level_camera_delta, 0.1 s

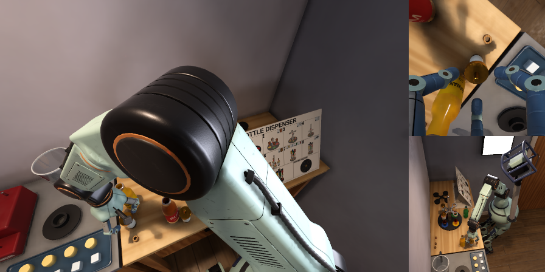R -281 596 185, -1 100 0, -89 -1 -45, 58, tips 0 -37 146, 32 18 146, -32 19 146. Base. Camera 712, 0 73 68, 100 0 0

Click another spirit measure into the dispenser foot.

R500520501500500500501t500500500i500500500m500500500 B500500500
